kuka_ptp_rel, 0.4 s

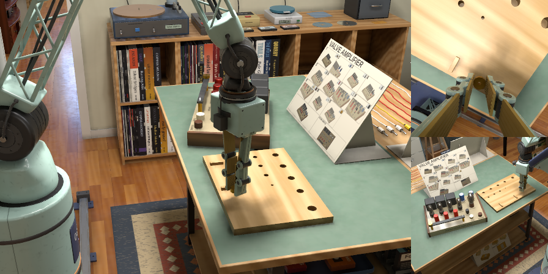R joints 13 24 130 -3 26 -33, 566 -133 79, 0 -2 -100, 38 -93 2, 25. Torso joints 32. Camera 233 -1270 809, 19 87 -45, 98 -22 0

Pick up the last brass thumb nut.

PTP_REL {A1 -8.39, A2 -1.91, A3 0.83, A4 0.14, A5 0.69, A6 -7.15}
GRIP(0.0)
